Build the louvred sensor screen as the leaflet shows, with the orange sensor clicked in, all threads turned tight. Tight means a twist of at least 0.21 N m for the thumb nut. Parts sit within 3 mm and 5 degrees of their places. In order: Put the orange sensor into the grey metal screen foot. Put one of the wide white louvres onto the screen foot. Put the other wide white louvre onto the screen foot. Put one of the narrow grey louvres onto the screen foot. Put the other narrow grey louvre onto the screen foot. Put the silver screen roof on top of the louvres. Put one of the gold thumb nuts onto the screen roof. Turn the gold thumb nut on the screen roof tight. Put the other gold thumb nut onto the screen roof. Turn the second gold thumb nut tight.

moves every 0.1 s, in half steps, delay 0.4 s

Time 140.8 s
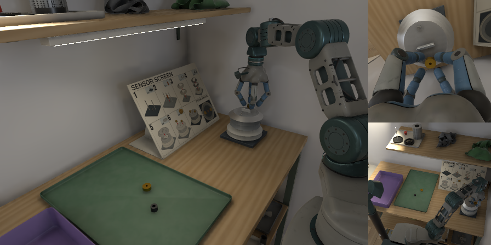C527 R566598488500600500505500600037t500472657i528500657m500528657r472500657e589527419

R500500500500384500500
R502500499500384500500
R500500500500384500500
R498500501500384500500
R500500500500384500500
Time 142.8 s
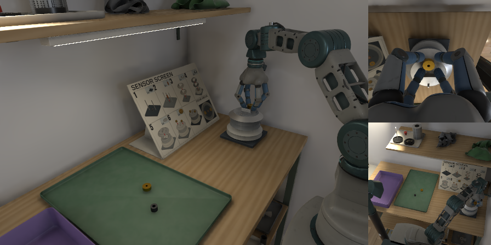C527 R566601487500600500512500401033t500474658i526500657m500526657r474500657e592533420

R502500499500586500500t500512494i485500492m500485492r516500492
R502500499500606500500t500521488i471500482m500472483r529500482
R500500500500616500500t500523487i469500480m500469480r533500479e500498500
R500498500500616500500r533500479
R502498499500616500500t500523487i468500478m500468478r535500477
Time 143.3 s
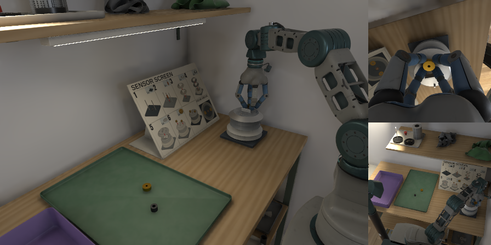C527 R566601488500600500484500401026t500477658i521500658m500522657r477500658e592532420

R502498499500618500500m500467478r535500476
R503496501500618500500e498498501
R503496501500616500500
R503496501500616500500
R504496500500618500500r535500476
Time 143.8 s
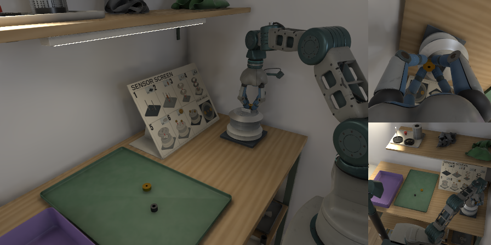C527 R566601487500600500407500462021t500480656i518500656m500520656r478500656e591531420

R504496500500618500500
R504496500500618500500
R506496499500618500500e500498500
R505496497500618500500
R505496497498618501500
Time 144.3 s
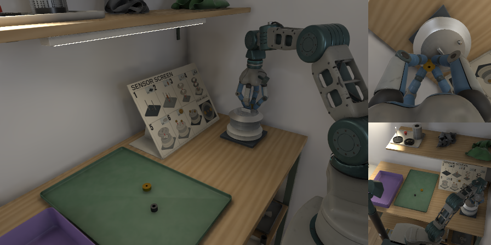C527 R566601488500600500423500564021t500480656i518500656m500520656r479500656e590529420

R505496497498618501500
R505496497500616500500
R504496495500616500500
R504496495500618500500e498496496
R504496495499618498500
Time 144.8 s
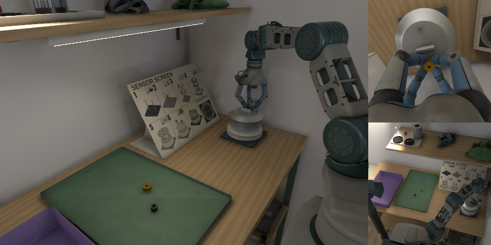C527 R566601488500600500520500598021t500480656i519500656m500520656r479500656e589528420

R504496495500618500500
R504496495500618500500
R504496495500616500500
R503496496498616501500e495494498
R502496495500616500500
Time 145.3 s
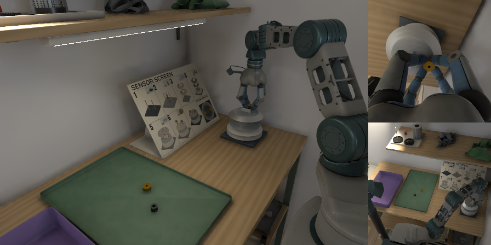C527 R566601488500600500598500518021t500480656i519500656m500519656r479500656e587526419

R502496495500610500500
R501496497499570498500
R501496497
R501496497500504500500
hold
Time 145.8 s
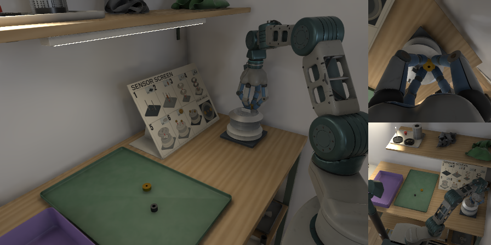C527 R566601488500600500563501423021t500480656i519500656m500519656r479500656e584524418

hold
R501494497500492500500t500518490i474500484m499475484r528500483
R501490497500482500500t500506498i491500496m500491496r510500496
R501486497500458500500t500499500i501500500m500501500r499500500e511502499
R501484497500430500500t500497500i503500500m500503500r497500500e513504500
